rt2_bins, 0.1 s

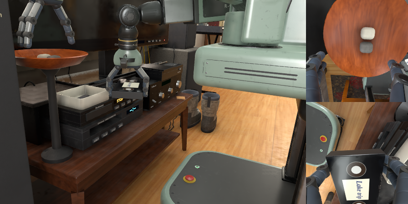R 423 153 194, 5 -9 -99, 90 44 1, 97, tips 0 -59 146, 12 55 147, -12 55 147. L 526 368 365, 0 0 -100, 0 -100 0, 126, tips 0 75 145, 12 -74 147, -12 -74 147. Camera -11 830 417, 42 -85 -30, -89 -46 4

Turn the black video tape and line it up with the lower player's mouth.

0 124 137 122 127 129 115 88 128 128 128 128 128 128 128 128 128 128 128 128 128 128 128 0 128 128 128 128 128 128 128 128 128
